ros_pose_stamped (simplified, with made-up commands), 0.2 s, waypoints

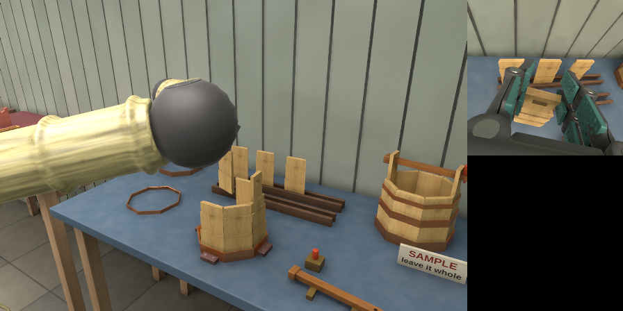R 845 -80 252, 81 1 -58, 1 -100 -1, 40. Camera 273 -903 563, 54 75 -37, 80 -59 -3
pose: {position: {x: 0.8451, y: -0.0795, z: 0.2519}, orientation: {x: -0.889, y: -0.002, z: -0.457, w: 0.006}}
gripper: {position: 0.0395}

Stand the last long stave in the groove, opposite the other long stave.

pose: {position: {x: 0.7915, y: -0.1229, z: 0.2580}, orientation: {x: -0.868, y: 0.199, z: -0.443, w: -0.100}}
gripper: {position: 0.0301}
